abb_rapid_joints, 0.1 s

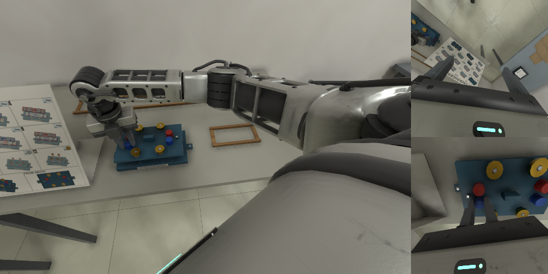R joints 67 11 -74 72 -115 93 75, 495 -30 902, 0 0 -100, -31 -95 0, 21. L joints -21 142 38 63 132 -113 10, 411 368 1353, 0 0 -100, 0 100 0, 110. Torso joints 463. Base. Head -36 52. Camera 101 -44 1329, 50 -36 -79, -59 -81 0
T_ROB_R: MoveAbsJ [66.8,11.3,-74.3,72.3,-115.0,92.8,75.3], vmax, fine, tool0;
T_ROB_R: g_MoveTo 21.1;
T_ROB_L: MoveAbsJ [-21.4,141.7,38.5,63.1,132.3,-113.2,9.7], vmax, fine, tool0;
T_ROB_L: g_MoveTo 110.0;
Set_torso [463.0];
Set_base [0.0,0.0,0.0];
Set_head [-36.1,52.1];

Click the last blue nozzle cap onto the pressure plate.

T_ROB_R: g_MoveTo 31.1;
Set_base [-0.2,0.0,0.0];
